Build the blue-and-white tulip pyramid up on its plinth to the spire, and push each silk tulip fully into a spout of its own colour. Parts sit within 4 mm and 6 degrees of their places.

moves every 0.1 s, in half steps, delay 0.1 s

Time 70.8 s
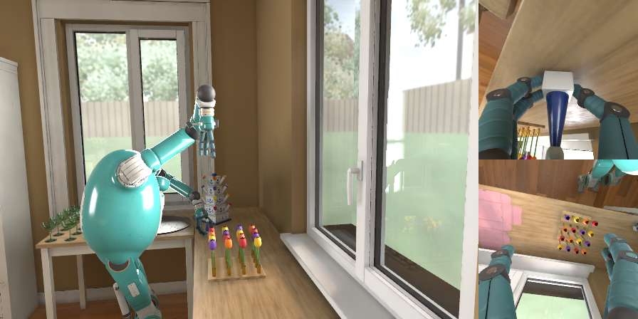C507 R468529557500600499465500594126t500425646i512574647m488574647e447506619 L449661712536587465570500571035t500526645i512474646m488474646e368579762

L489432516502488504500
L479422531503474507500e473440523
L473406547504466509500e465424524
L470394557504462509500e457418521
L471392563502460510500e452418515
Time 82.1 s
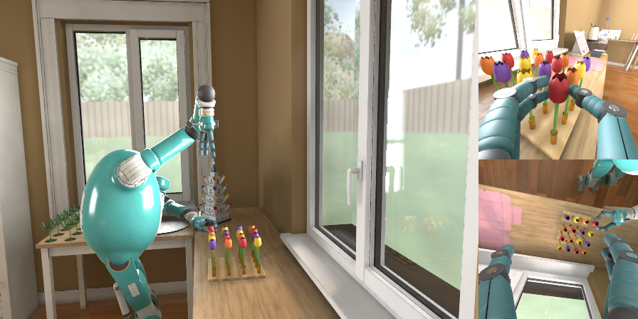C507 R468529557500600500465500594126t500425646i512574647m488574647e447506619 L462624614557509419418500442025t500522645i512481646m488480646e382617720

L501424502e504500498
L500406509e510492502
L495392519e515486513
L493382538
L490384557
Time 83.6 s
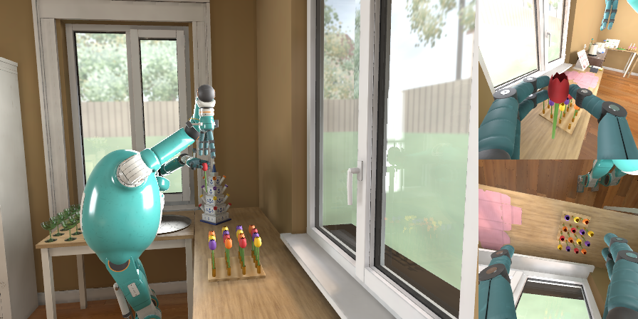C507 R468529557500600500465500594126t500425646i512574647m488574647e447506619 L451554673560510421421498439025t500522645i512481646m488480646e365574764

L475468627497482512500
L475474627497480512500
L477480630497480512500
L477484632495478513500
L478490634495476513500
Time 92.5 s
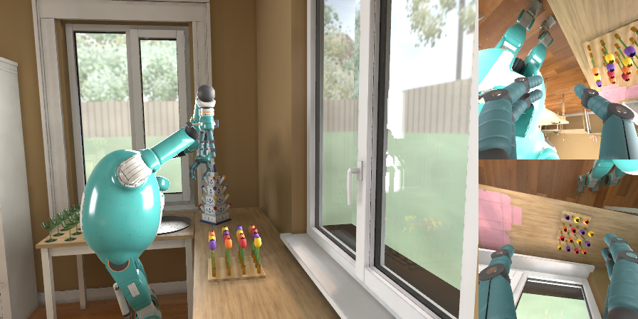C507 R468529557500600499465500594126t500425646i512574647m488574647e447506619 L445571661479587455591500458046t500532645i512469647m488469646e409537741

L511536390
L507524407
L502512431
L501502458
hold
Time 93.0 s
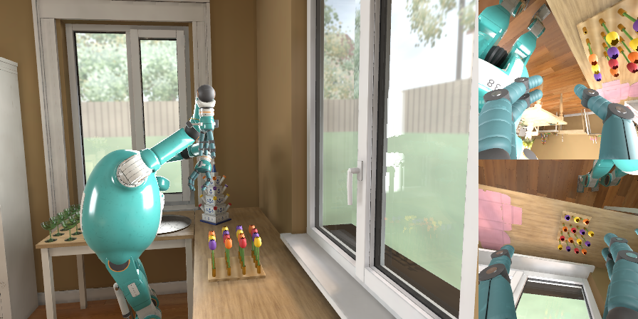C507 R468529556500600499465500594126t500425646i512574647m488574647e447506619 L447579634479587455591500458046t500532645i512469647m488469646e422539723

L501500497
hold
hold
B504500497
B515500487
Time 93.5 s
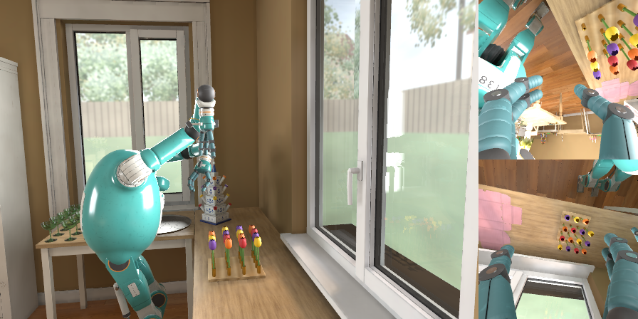C507 R468529557500600500465500594126t500425646i512574647m488574647e447506619 L447579631479587455591500458046t500532645i512469647m488469646e422539722

B529500474
B542500462
B552499454
B557499450
B555499450
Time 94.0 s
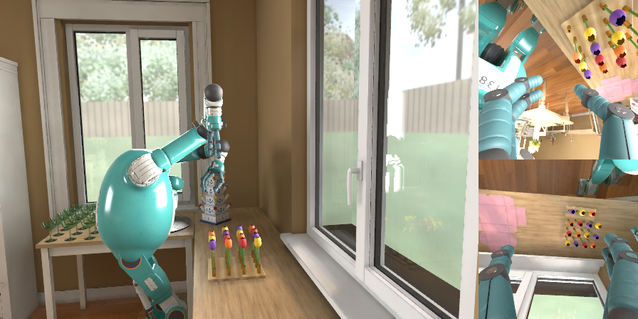C507 R478529551500600500477500597126t500425646i512574647m488574647e462506616 L466579627473587458585500447046t500532645i512469647m488469646e448539720

B549499456
B538500465
L494498499 B524500477
B510500491
hold
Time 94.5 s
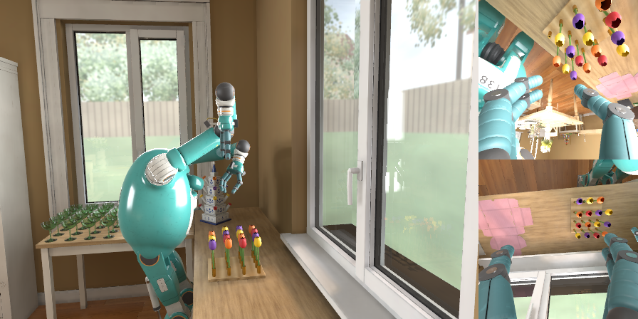C507 R487529543499600500491500600126t500425646i512574647m488574647e482506609 L486579620467586462577500436046t500532645i512469647m488469646e484539714

hold
hold
hold
hold
hold
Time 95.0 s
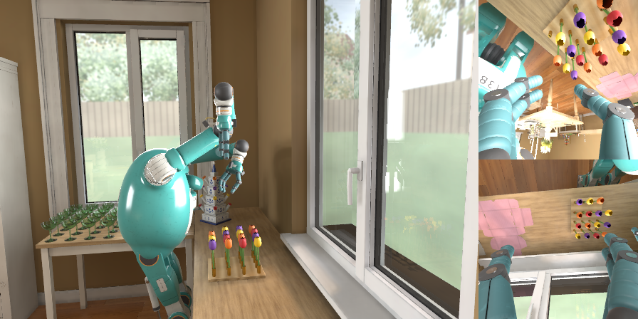C507 R486529543499600500490500600126t500425646i512574647m488574647e482506609 L485579620468587461577500436046t500532645i512469647m488469646e484539714

hold
hold
hold
L506526501500506500500
L508556501500512500500
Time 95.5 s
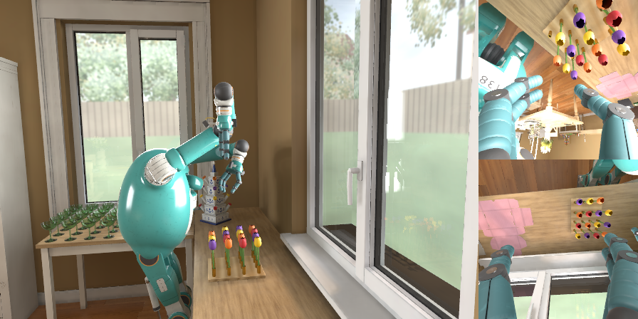C507 R486529543499600500490500600126t500425646i512574647m488574647e482506609 L485579620468587462576500435046t500532645i512469647m488469646e484539714

L514586502500518500500
L517604502500524500500
L514610499500524500500
L507604497500522500500
L498582494500516500500
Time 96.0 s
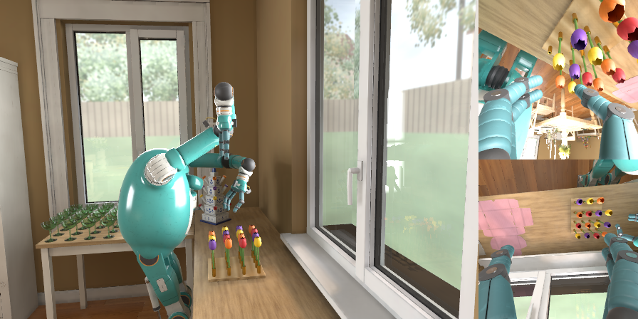C507 R486529543499600500490500600126t500425646i512574647m488574647e482506609 L489605621461586468563500422046t500532645i512469647m488469646e485553710

L494556492502510499500
L496528495
L499508498
hold
hold
L491514492
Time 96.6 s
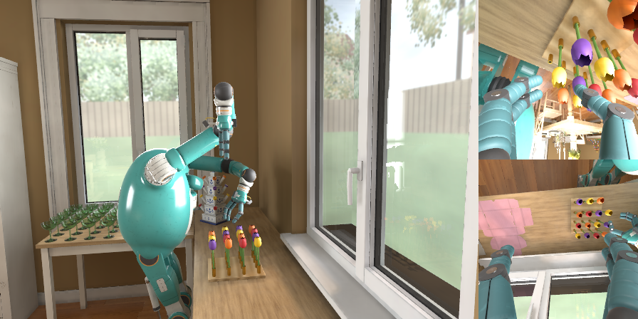C507 R486529543500600500490500600126t500425646i512574647m488574647e482506609 L488615620459587472557500418046t500532645i512469647m488469646e485560706

L482530484
L477540480
L479540481t500497500i500503500m500503500
L483536485t500496499i500504499
L487528490t500497500i500504500
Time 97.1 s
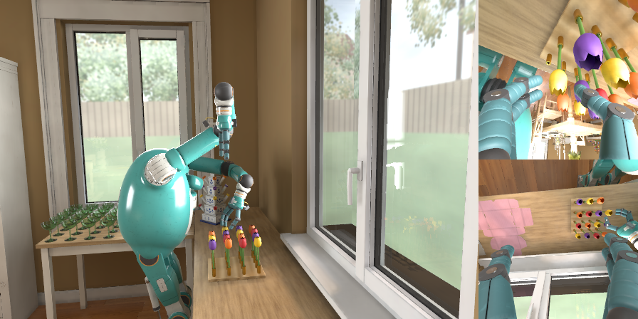C507 R486529543499600500490500600126t500425646i512574647m488574647e482506609 L483623616459587472557500418045t500532645i512470647m488469646e484564703

L493516495t500496500i500505500m500504500
Li500504500m500504500
Lt500496500i500505500m500504500
Lt500496500i500505500m500504500
Lt500496500i500505500m500504500
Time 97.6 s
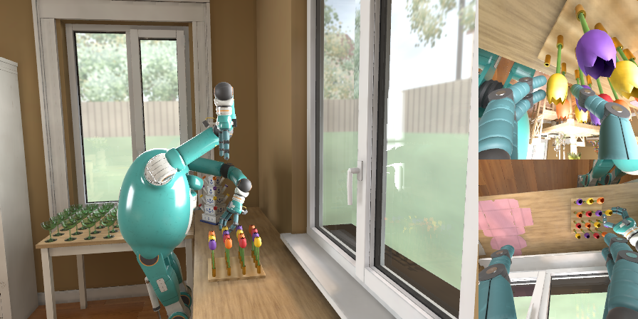C507 R486529543500600500490500600126t500425646i512574647m488574647e482506609 L481627614459587472557500418034t500526645i512476647m488475646e484566702

Lt500496500i500505500m500504500
Lt500499500i500501500m500504500
Lt500501500m500504500
Lm500504500
Lm500501500
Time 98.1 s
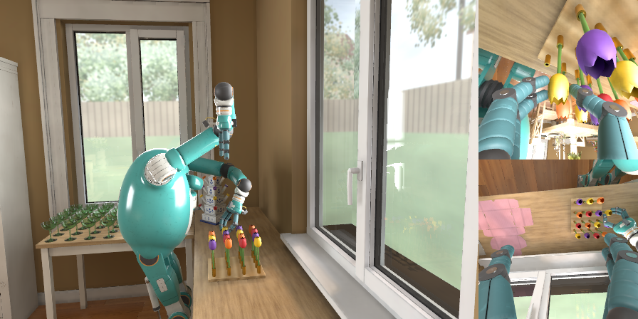C507 R486529543499600500490500600126t500425646i512574647m488574647e482506609 L481627614459587472557500418028t500524645i512479647m488480646e484566702

Lt500493498i500505498m500503499
Lt500486496i500510497m500507498
Lt500485495i500511496m500509497
L500496500i500511497
L500474500t500487496i500512497m500510497
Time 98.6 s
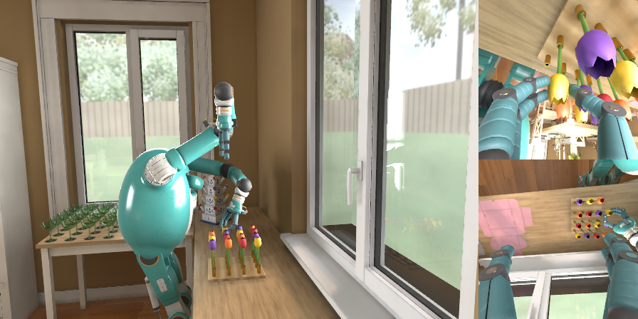C507 R486529543499600500490500600126t500425646i512574647m488574647e482506609 L481627614459587472557500418024t500522645i512480646m488481646e484566702

L500450500m500511496
L500436500t500486495i500512496
L497426502
R500500500 L492410509t500485495
L485396517i500512496
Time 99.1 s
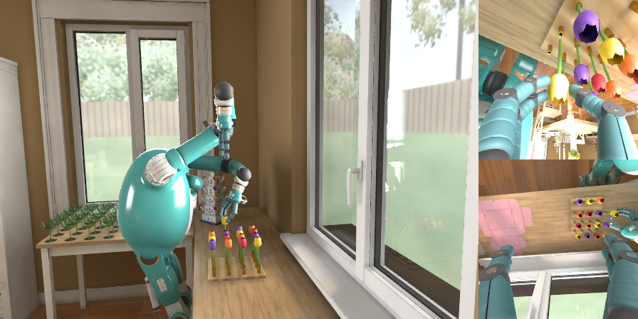C507 R486529543499600500490500600126t500425646i512574647m488574647e482506609 L481611615459587472557500418024t500522645i512481646m488482646e485559703

L473388534
L463388550
L454396565
L449406577
L446418589
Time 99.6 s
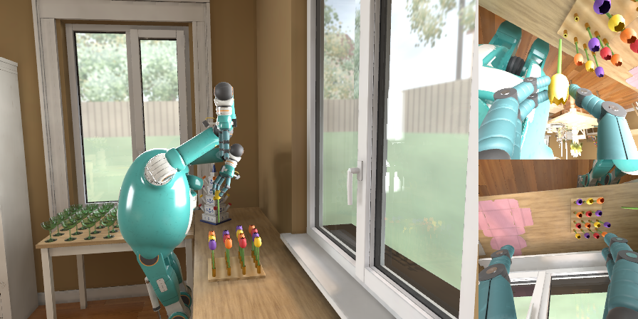C507 R486529543499600500490500600126t500425646i512574647m488574647e482506609 L472581628460587471558500418024t500522645i512481646m488482646e484543715

L447426597
L446436602
L445444608
L449452612502496503500
L450458617505488503500
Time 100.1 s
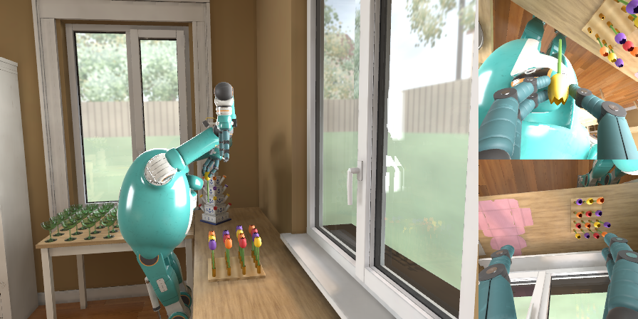C507 R486529543499600500490500600126t500425646i512574647m488574647e482506609 L457563655460587471558500419024t500522645i512481646m488482646e474533740

L452464620510478503500e394470608
L455470623515470503500e372468602
L459474625517462505500
L460478626517458505500
L464486628518454506500
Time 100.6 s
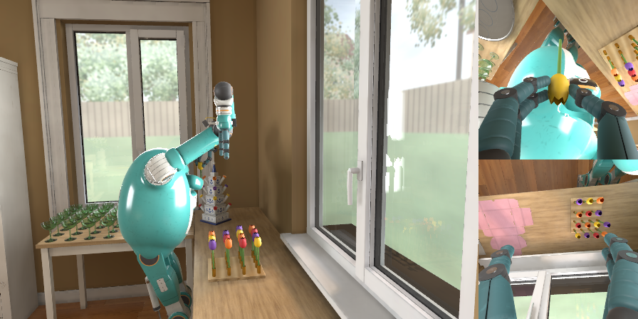C507 R486529543500600500490500600126t500425646i512574647m488574647e481506609 L445554689466590471578509438024t500522645i512481646m488482646e442526769

L468488630519452505500
L474490631519448505500
L477494631518444503500e323462470
L480500631517442505500e353472457
L484504633515440503500e386478453
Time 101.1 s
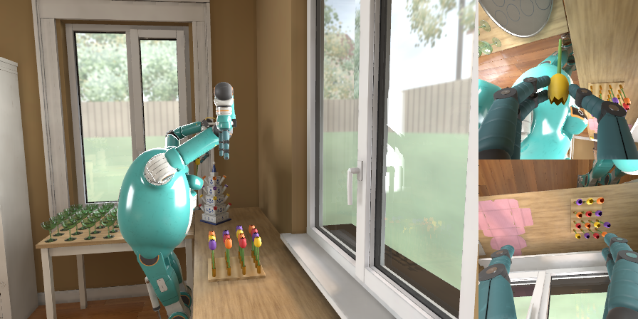C507 R486529543500600500490500600126t500425646i512574647m488574647e482506609 L437552724477593472597519484024t500522645i512481646m488482646e390517773

L490508631515438503500e419482457
L492508627514438502500
L496514623511438504500
L501514622511438504500
L504518620510438503500
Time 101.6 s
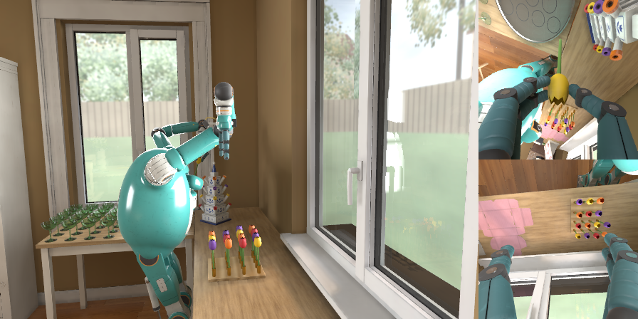C507 R486529543500600500490500600126t500425646i512574647m488574647e482506609 L435554758490596472588521542024t500522645i512481646m488482646e369512763

L506522616507436502500e506496501
L507524615505436503500
L510526612504436502500
L515526608504436502500
L515528606501436502500
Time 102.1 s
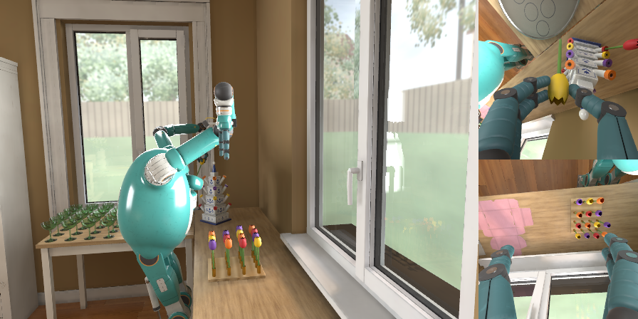C507 R486529543499600500490500600126t500425646i512574647m488574647e482506609 L437560788504597474549520585024t500522645i512481646m488482646e371510763

L517532602498436501500
L520534599497436502500
L522534595496436501500
L523534589493438501500
L525536582493438501500
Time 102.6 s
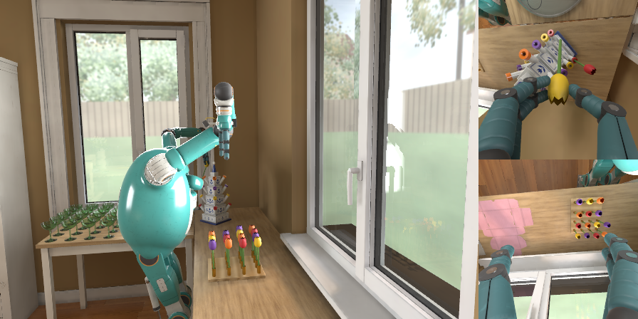C507 R486529543499600500490500600126t500425646i512574647m488574647e482506609 L443568815518596477493525597024t500522645i512481646m488482646e383513770

L526538577490438500500
L525538570489438499500
L526538561487440500500
L525536547487444500500
L521534532486450498500
